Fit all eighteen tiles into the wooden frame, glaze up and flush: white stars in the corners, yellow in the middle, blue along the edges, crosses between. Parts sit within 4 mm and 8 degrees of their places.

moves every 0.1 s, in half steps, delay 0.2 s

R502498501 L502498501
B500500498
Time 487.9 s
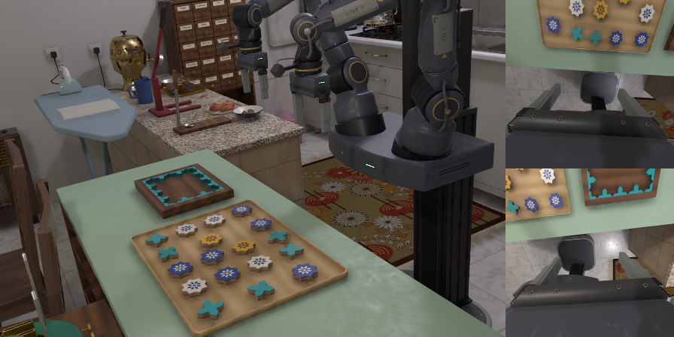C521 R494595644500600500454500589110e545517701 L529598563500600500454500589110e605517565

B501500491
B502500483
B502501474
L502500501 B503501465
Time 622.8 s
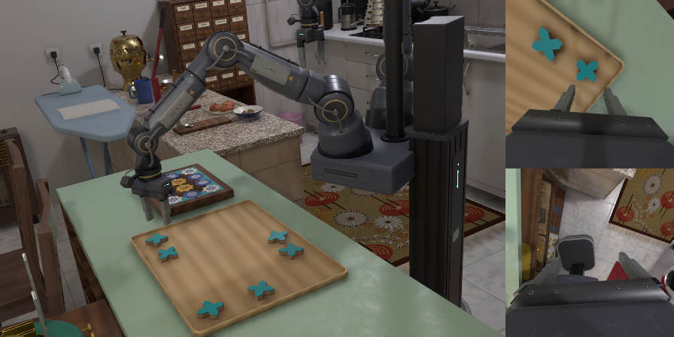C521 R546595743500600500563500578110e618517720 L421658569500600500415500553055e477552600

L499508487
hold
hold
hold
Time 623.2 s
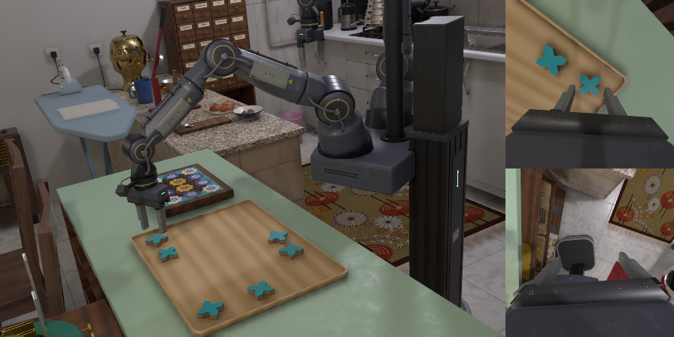C521 R546595743500600500563500578110e618517720 L420660563500600500415500552055e475557596

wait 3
L502514501
L503528503
L504530502
L502522501
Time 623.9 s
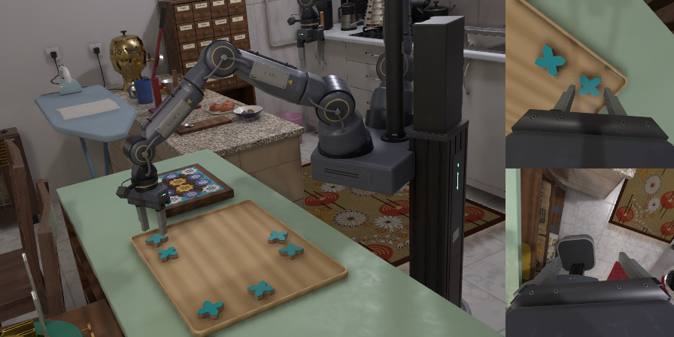C521 R546595743500600500563500578110e618517720 L420663563500600500415500552055e475557596

L502514501
L502506501
L503500499
hold
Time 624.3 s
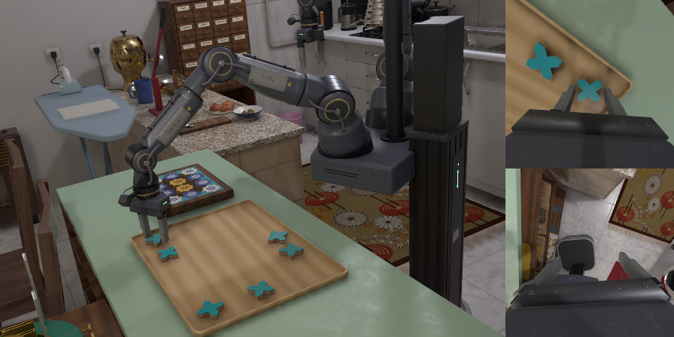C521 R546595743500600500563500578110e618517720 L420668564500600500415500552055e473561595

L502498501500500500496
hold
hold
L503496499500500500496
hold
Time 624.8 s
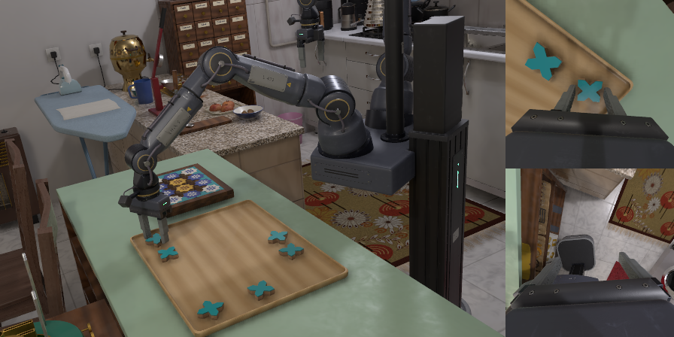C521 R546595743500600500563500578110e618517720 L420668564500600500415500552051e473561595

L503498499500500500496
hold
L502498501500500500496
hold
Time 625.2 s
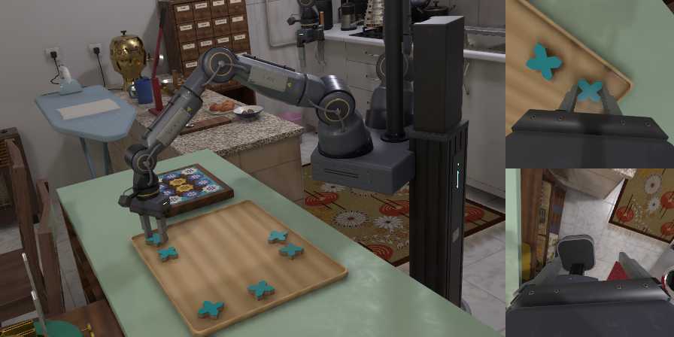C521 R546595743500600500563500578110e618517720 L420668563500600500415500552044e473561595

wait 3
L502482501
L501464503
L502450510499498502500
L505446526500496500500
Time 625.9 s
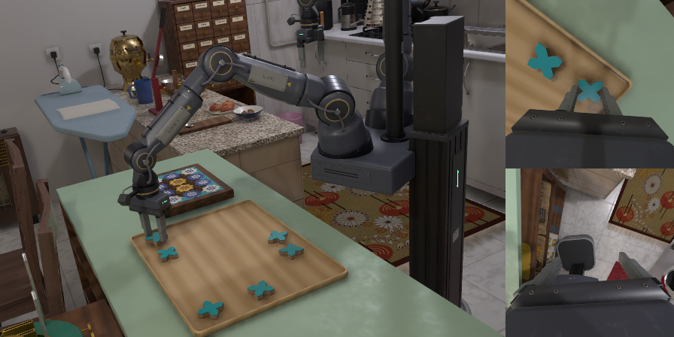C521 R546595743500600500563500578110e618517720 L420666563500600500415500552044e473560595

L507460557500494500500
L506478585500494500500
L506490602500492500500
L505496604500492500500
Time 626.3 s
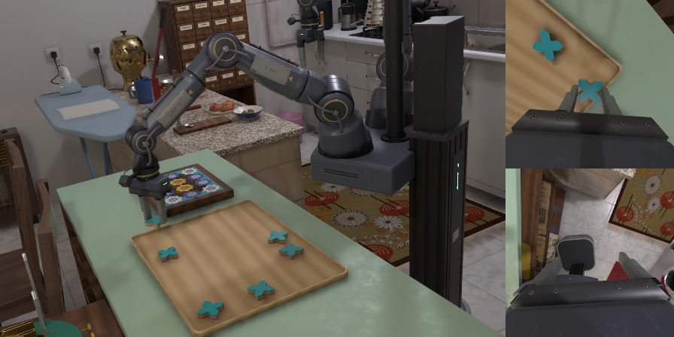C521 R546595743500600500563500578110e618517720 L420657572500600500413500549044e477552600

L506498606500492500500
L507498604500492500500
L507498604500494500500
L508498607500494500500
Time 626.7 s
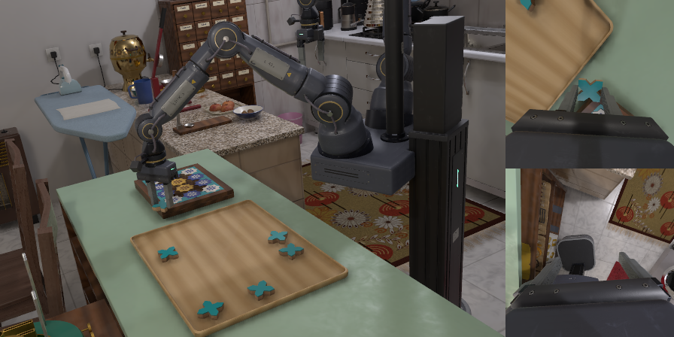C521 R546595743500600500563500578110e618517720 L421656592500600500410500545044e479548612

L508498607500492500500
L507498604500492500500e510504565
L506498602502492501500e511506563
L504498606502492501500
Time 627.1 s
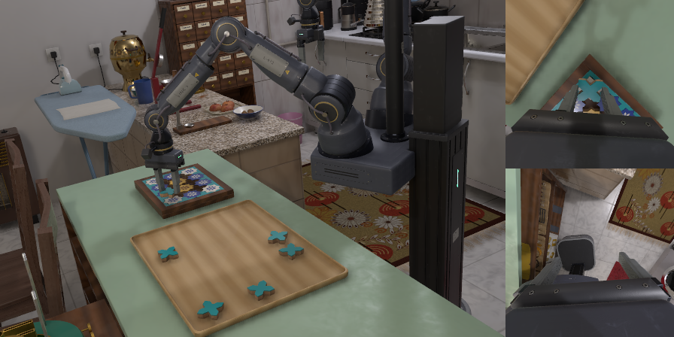C521 R546595743500600500563500578110e618517720 L422656618500600499408500539044e481546624

L505498604500492500500
L506498600500494500500
L506498600502494501500
L505500593502492501500
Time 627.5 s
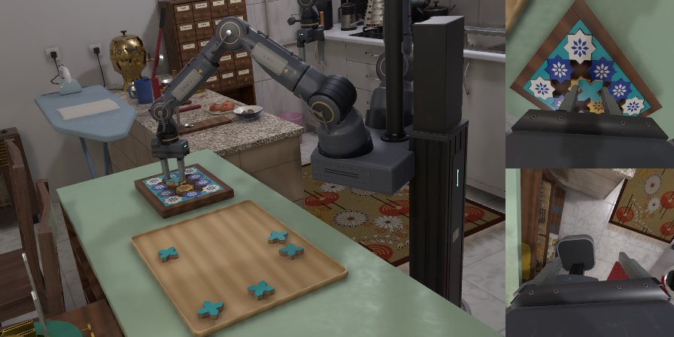C521 R546595743500600500563500578110e618517720 L423656641500600499406500533044e484548638

L505502578500494500500
L504506562500496500500
L505510541
L503514523
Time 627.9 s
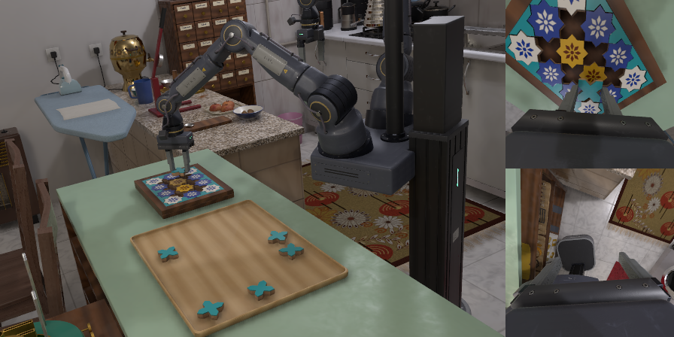C521 R546595743500600500563500578110e618517720 L424657660500600499404500529044e487551648

L502508512
L501502503
hold
hold
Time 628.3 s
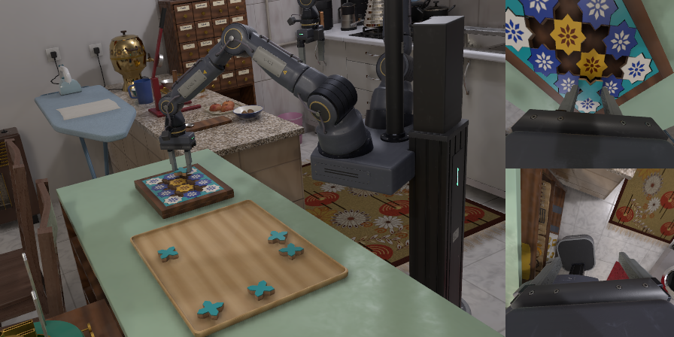C521 R546595743500600500563500578110e618517720 L424659665500600500404500528044e487554652

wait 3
L503506499
L503512499
L501516498
L501516498
L501512498
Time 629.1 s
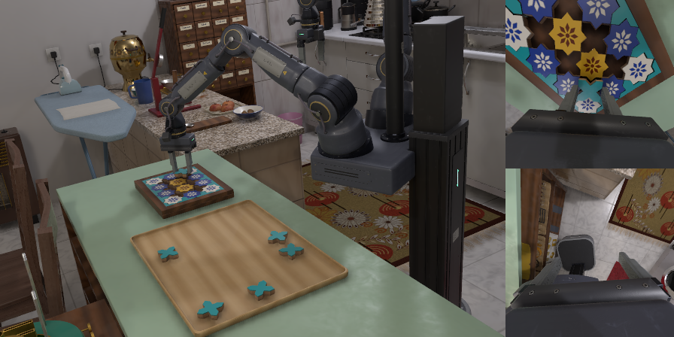C521 R546595743500600500563500578110e618517720 L425660665500600500404500528044e486555652

L503508499500500500510
L502504501500500500507
hold
hold
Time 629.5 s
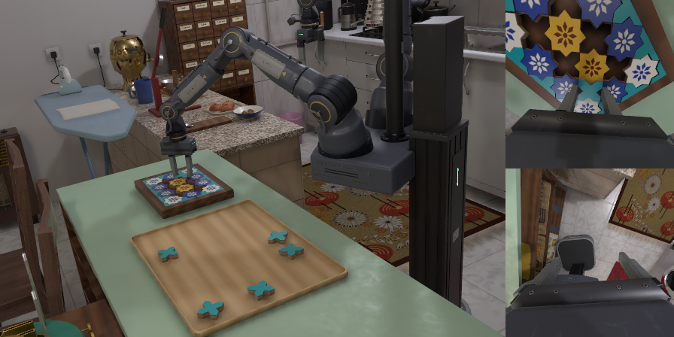C521 R546595743500600500563500578110e618517720 L425664665500600500404500528044e485557652

hold
hold
hold
hold
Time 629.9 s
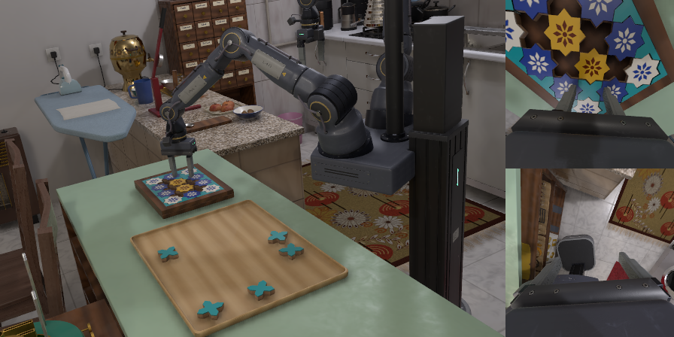C521 R546595743500600500563500578110e618517720 L425664665500600500404500528051e485557653

L502482496
L503468488500500500504
L504468465500496500500
L504476439500492500500
L505486415500486500500
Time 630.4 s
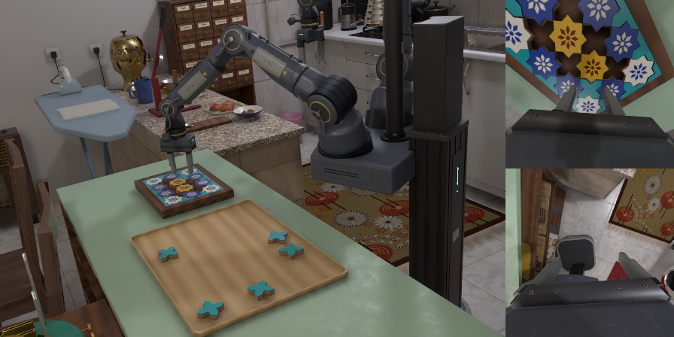C521 R546595743500600500563500578110e618517720 L425660664500600500404500528051e486555652

L507494404500484500500
L509498395500482500500
L508498393500482500500
L508498393500482500500
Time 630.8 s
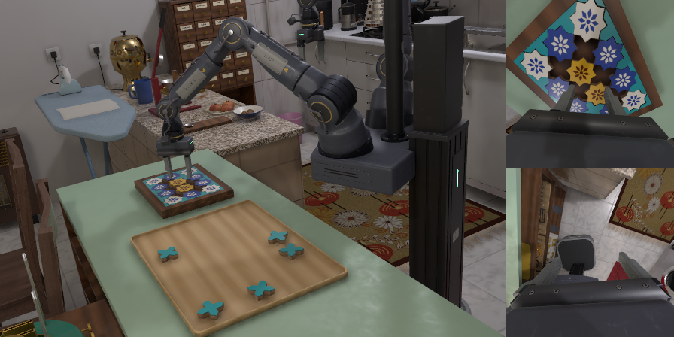C521 R546595743500600500563500578110e618517720 L426658645500600500402500518055e486549644

L508498393500482500500
L508498391500482500500
L508498393500482500500
L508498393500482500500
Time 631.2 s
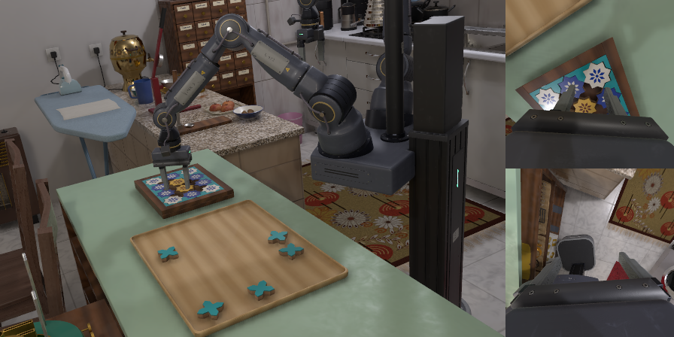C521 R546595743500600500563500578110e618517720 L427657621500600500400500504055e484545632

L508498393500482500500
L508498391498482499500
L508498391498482499500
L507498395500482500500
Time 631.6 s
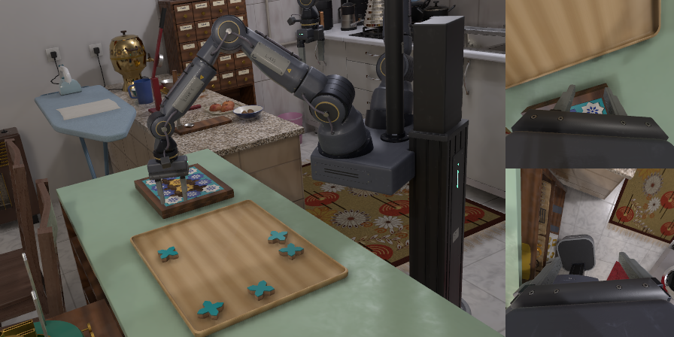C521 R546595743500600500563500578110e618517720 L428658597500600500401500490055e481545621

L507498395500482500500
L508498391499482502500
L509498395499482502500
L507498399500482500500
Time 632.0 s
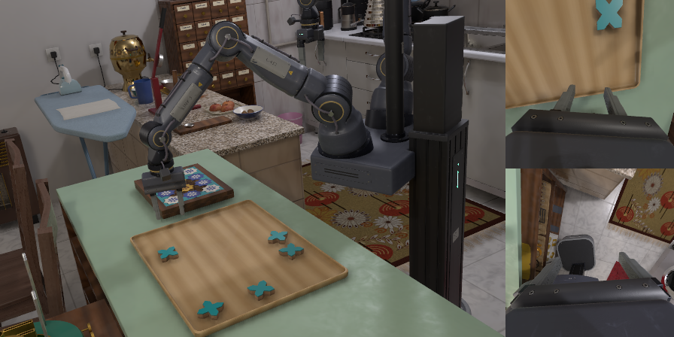C521 R546595743500600500563500578110e618517720 L429657574500600500403500476055e479548609

L507500404500482500500
L508504419500486500500
L506506433499490502500
L503510456
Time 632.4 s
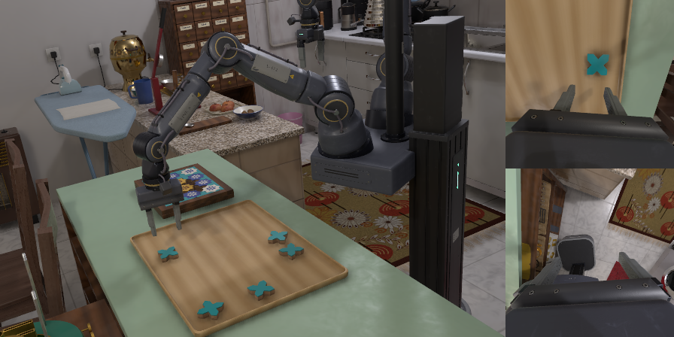C521 R546595743500600500563500578110e618517720 L430658552500600500407500463055e477553598

L503510471
L503506486
hold
hold
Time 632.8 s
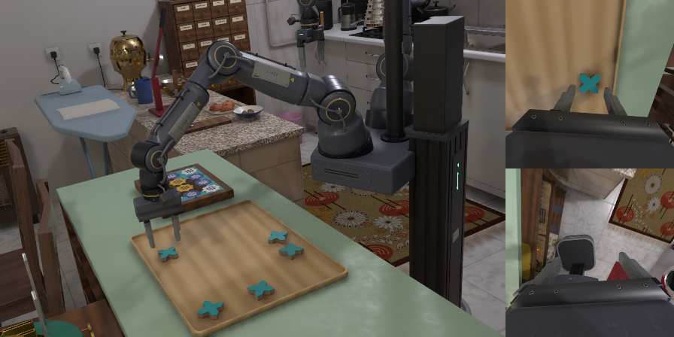C521 R546595743500600500563500578110e618517720 L431660543500600500408500461055e476558591

hold
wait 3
L502514501500498500500
L503530503
L504532502
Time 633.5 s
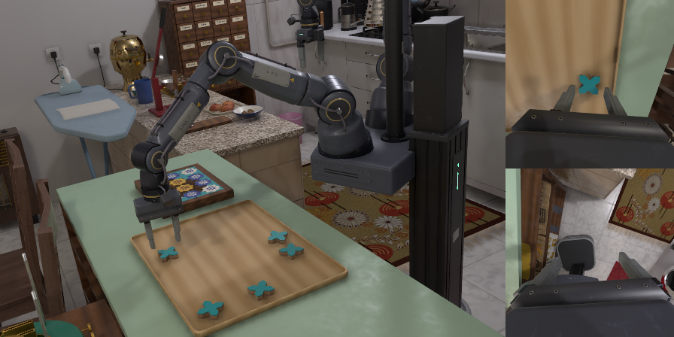C521 R546595743500600500563500578110e618517720 L431660543500600500408500461055e475558591

L504522500
L503514499
L502506501
hold
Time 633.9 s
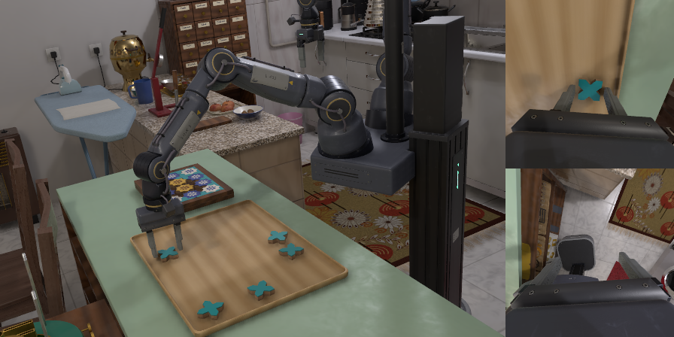C521 R546595743500600500563500578110e618517720 L431667543500600500408500460055e474562590

hold
L502498501500500500496
hold
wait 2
L502498501500500500496
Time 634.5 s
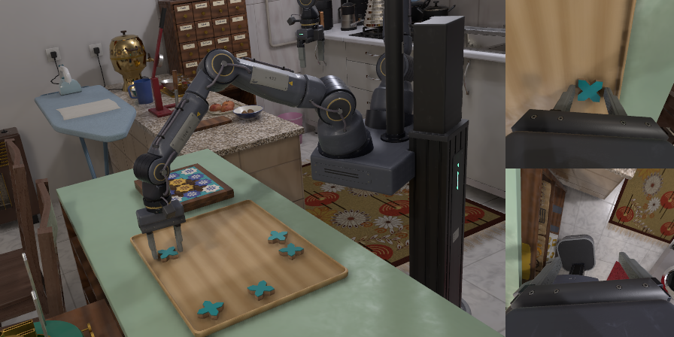C521 R546595743500600500563500578110e618517720 L431668543500600500408500460055e474563590

hold
L502498501500500500496
hold
L502498501500500500496
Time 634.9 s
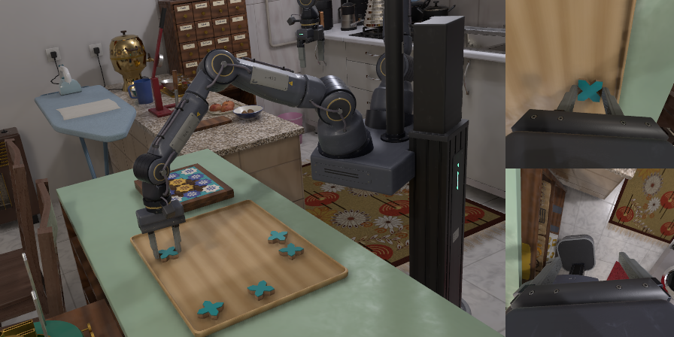C521 R546595743500600500563500578110e618517720 L431668543500600500408500460047e473563590

hold
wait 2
L502480501
L503464503
L502450512500504500500
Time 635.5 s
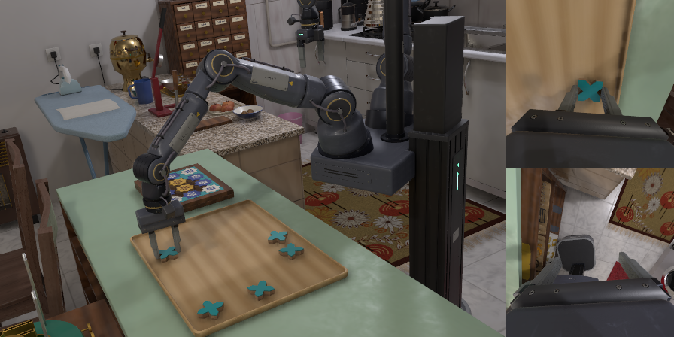C521 R546595743500600500563500578110e618517720 L431668543500600500408500460044e473563590

L497446527500508500500
L491458559500512500500
L486478585500516500500
L485492600500518500500
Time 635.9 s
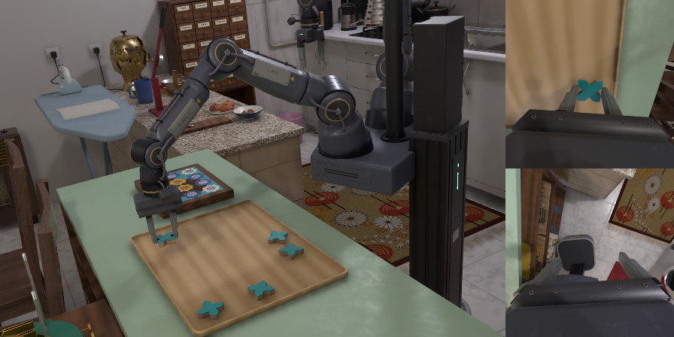C521 R546595743500600500563500578110e618517720 L430657548500600500407500464044e476556593

L482496605500518500500
L482498605500518500500e501488561
L482498605500518500500
L482498607500520500500
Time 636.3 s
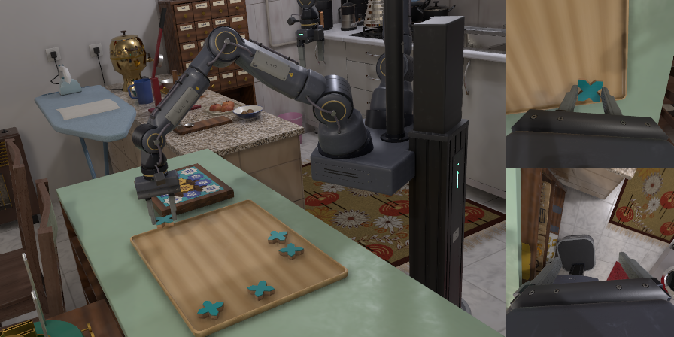C521 R546595743500600500563500578110e618517720 L426656570500600500403500476044e477550604

L485498604500518500500
L483498603502518501500
L481498603502518501500
L483498603500518500500
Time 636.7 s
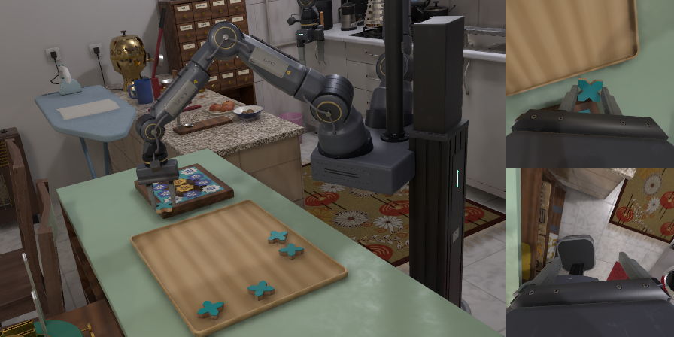C521 R546595743500600500563500578110e618517720 L422656593500600499400500490044e478549616

L485498604500518500500
L483496603500518500500
L481498605500518500500
L482498607502520501500
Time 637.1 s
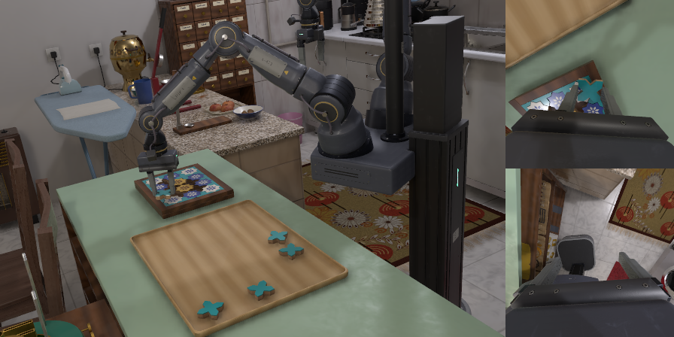C521 R546595743500600500563500578110e618517720 L418656616500600500400500504044e479550627

L483498603502518501500
L484498597500518500500
L485500593500518500500
L487504579502514501500
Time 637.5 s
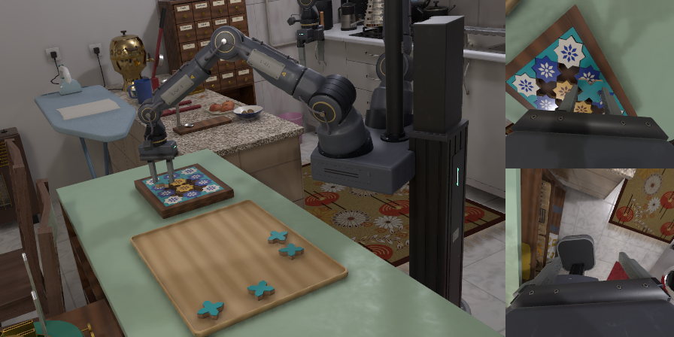C521 R546595743500600500563500578110e618517720 L414656639500600500402500518044e480554637

L490506565502510501500
L493510543
L497512527
L499510513
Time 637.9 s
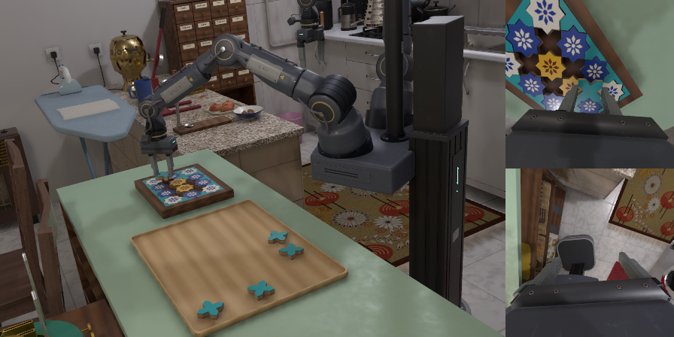C521 R546595743500600500563500578110e618517720 L411657655500600500404500528044e479560644

hold
hold
hold
hold
hold
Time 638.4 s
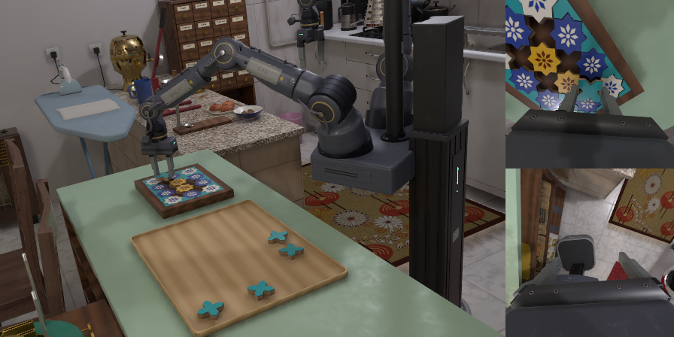C521 R546595743500600500563500578110e618517720 L410659658500600500404500528044e478563646

hold
L503506499499502502500
L503512499
L503516499500502500500
L503514499
L503510499
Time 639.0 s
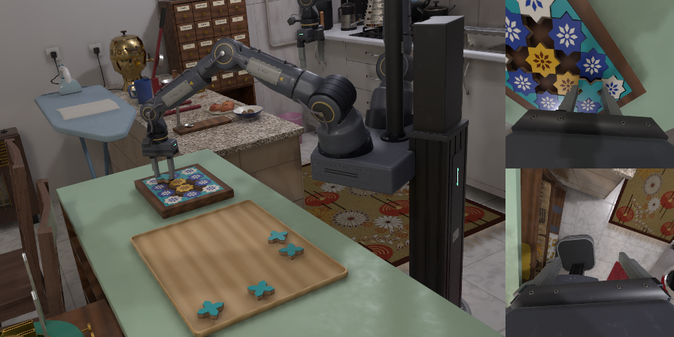C521 R546595743500600500563500578110e618517720 L411661658500600500404500529044e478563646

L502508501500500500510
L501504498500500500507
hold
hold
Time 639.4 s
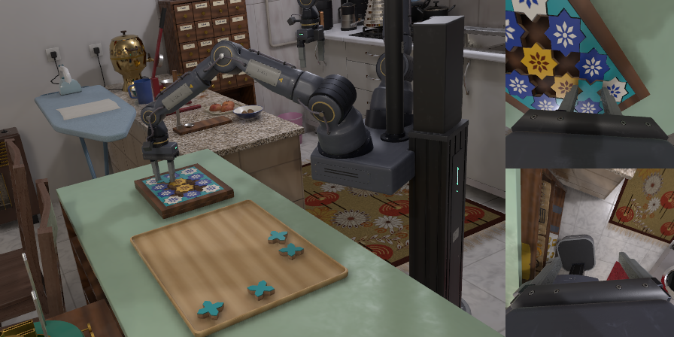C521 R546595743500600500563500578110e618517720 L411664658500600500404500529044e478565646

L502498501
hold
hold
hold
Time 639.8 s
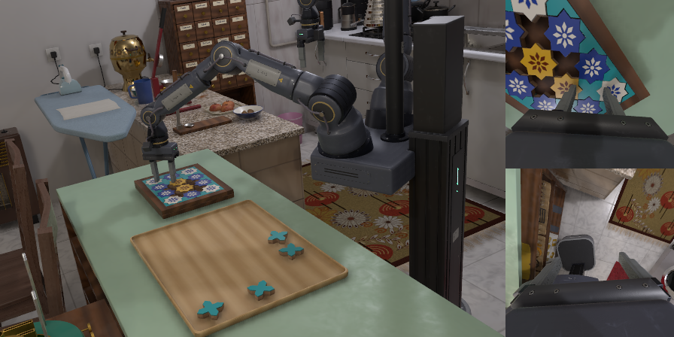C521 R546595743500600500563500578110e618517720 L410664657500600500404500529051e478565646

L503482497
L510466491500500500504
L527466472
L542476450
L557486435500498500500
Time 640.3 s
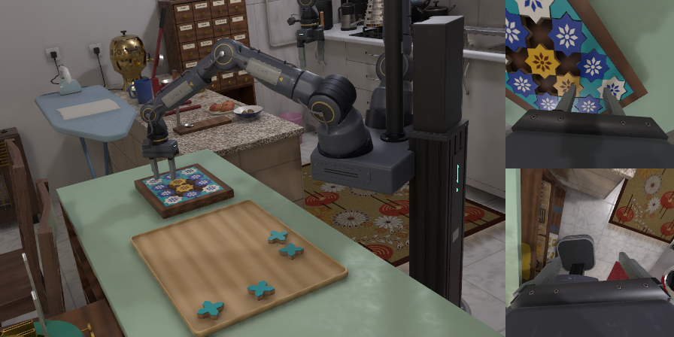C521 R546595743500600500563500578110e618517720 L411661657500600500404500529051e479562646

L568494424
L572498419
L576498415
L574498416498498499500
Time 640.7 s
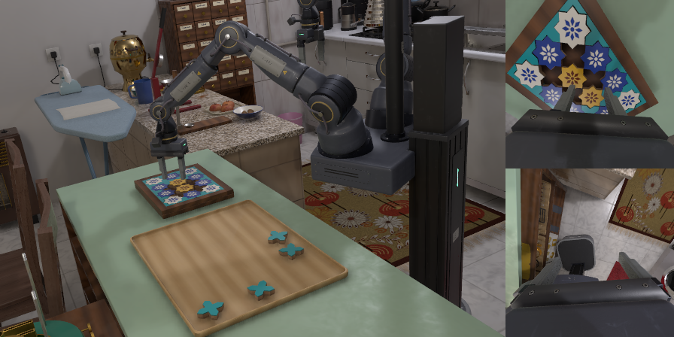C521 R546595743500600500563500578110e618517720 L423658644500600500404500528055e484549640

L574498416
L574498416500498500500
L576498415
L574498416501498498500
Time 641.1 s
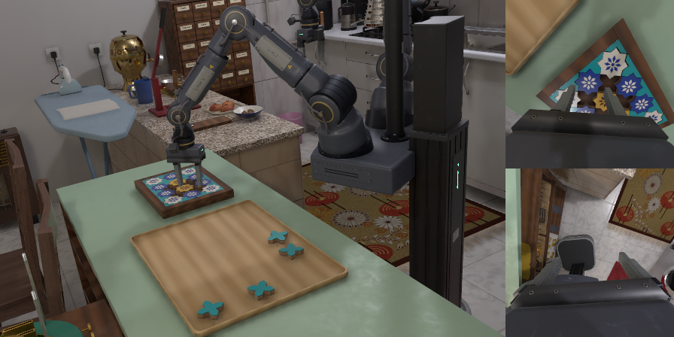C521 R546595743500600500563500578110e618517720 L438657625500600500404500527055e489539630

L573498418
L573500418498498499500
L573500418
L574498416500498500500
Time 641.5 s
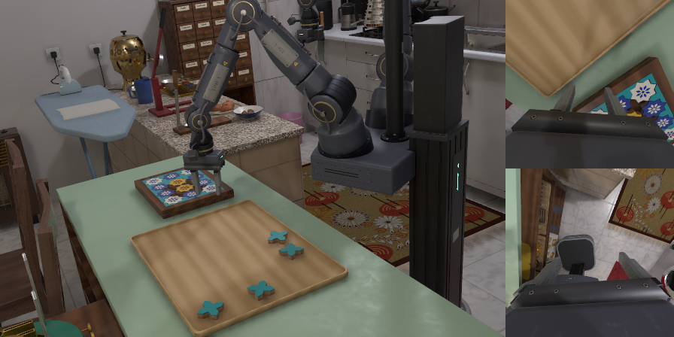C521 R546595743500600500563500578110e618517720 L455657607500600501403500526055e494531617

L576498415
L573498418
L574498416498498499500
L573500418
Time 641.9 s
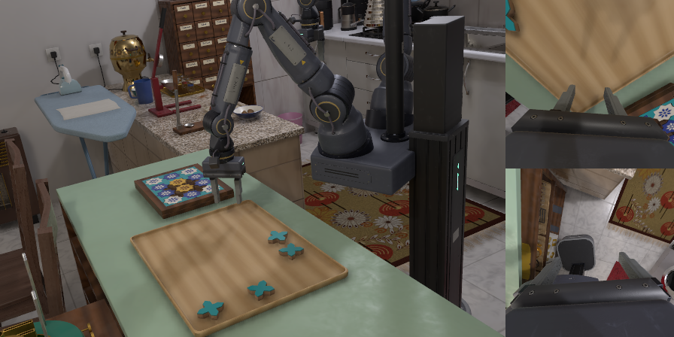C521 R546595743500600500563500578110e618517720 L470657588499600500403499525055e499527604

L573500418500498500500
L575500418
L569500422498498499500
L561502432
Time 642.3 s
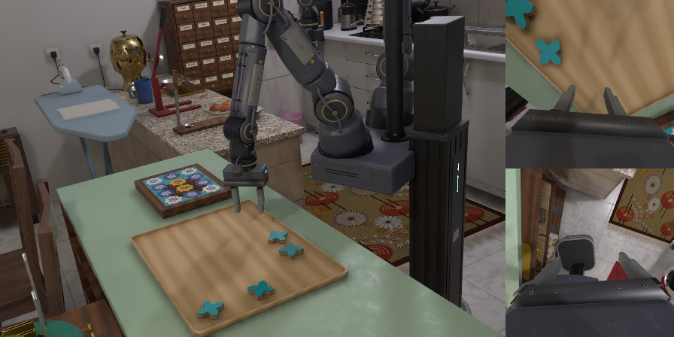C521 R546595743500600500563500578110e618517720 L486657570500600500403499524055e506526591

L549506444
L532510464
L522514479
L511510489
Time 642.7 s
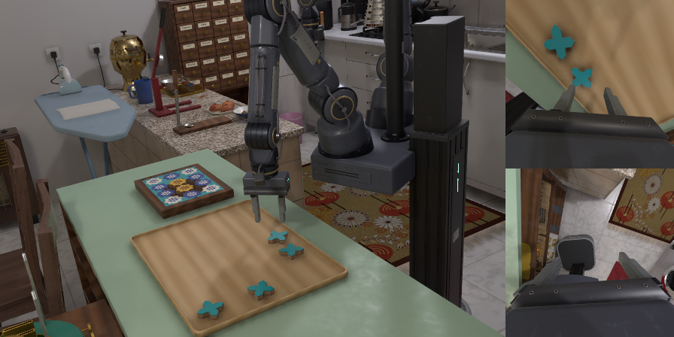C521 R546595743500600500563500578110e618517720 L499658555500600500403500523055e509527583

hold
hold
hold
hold
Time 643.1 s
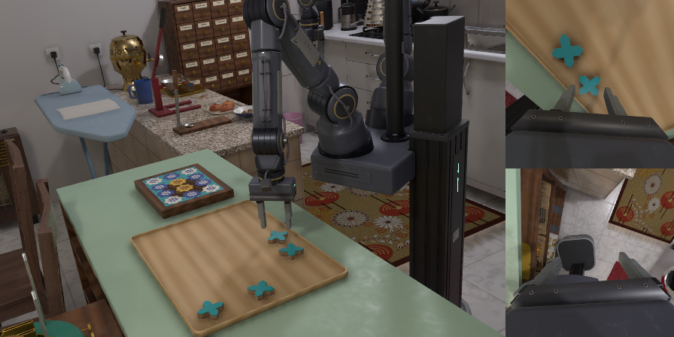C521 R546595743500600500563500578110e618517720 L501660552500600499403500523055e508529580

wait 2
L504514502502498501500
L506530502
L504532502500498500500
L502524501
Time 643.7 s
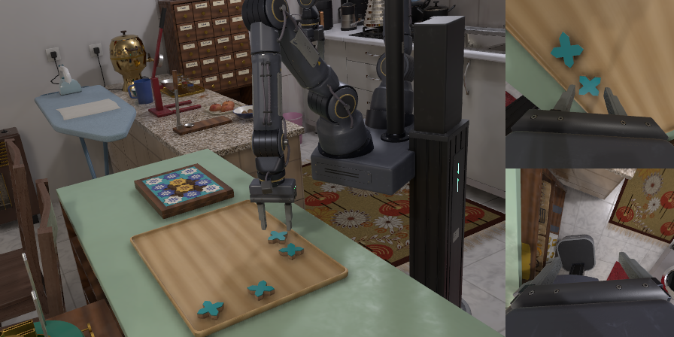C521 R546595743500600500563500578110e618517720 L502663552500600500402500522055e508529579

L502516501
L503508499
hold
hold
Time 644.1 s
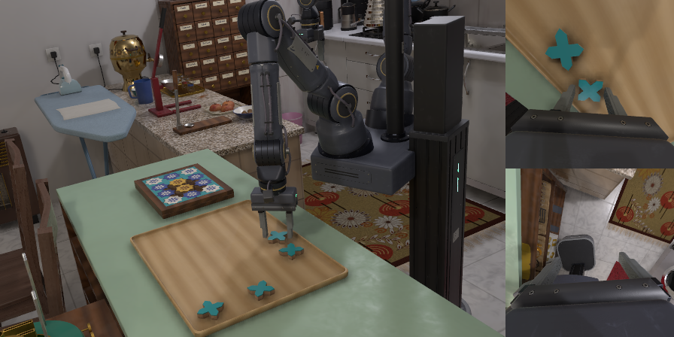C521 R546595743500600500563500578110e618517720 L502668553500600500402500521055e505534574

L502498501500500500496
hold
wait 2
L502500501500500500496
hold
